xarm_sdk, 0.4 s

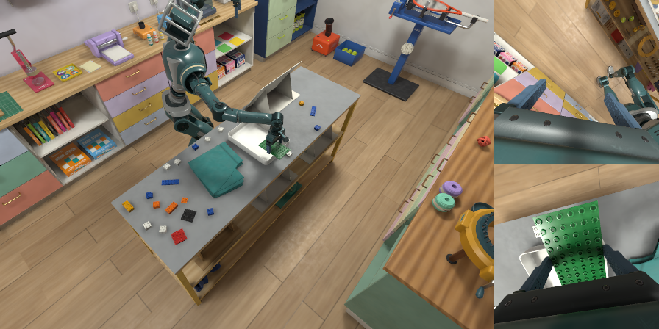R 357 -695 923, 2 -1 -100, -89 -45 -1, 94. L 512 356 1201, -1 0 -100, -49 -87 1, 110. Base. Camera -164 -1603 2114, 22 56 -80, 94 -35 1
right.set_servo_cartesian([356.6, -694.6, 923.3, -179.4, -0.8, -63.4])
right.set_gripper_position(730)
left.set_servo_cartesian([511.9, 356.3, 1200.8, 179.6, 0.5, -29.5])
left.set_gripper_position(850)
base.move(0.0, 0.0, 0.0)

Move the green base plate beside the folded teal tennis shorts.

right.set_servo_cartesian([356.0, -694.5, 923.7, -179.3, -0.8, -63.5])
right.set_gripper_position(664)
left.set_servo_cartesian([511.0, 356.3, 1201.4, 179.6, 0.4, -29.5])
base.move(-94.5, -46.8, 0.0)
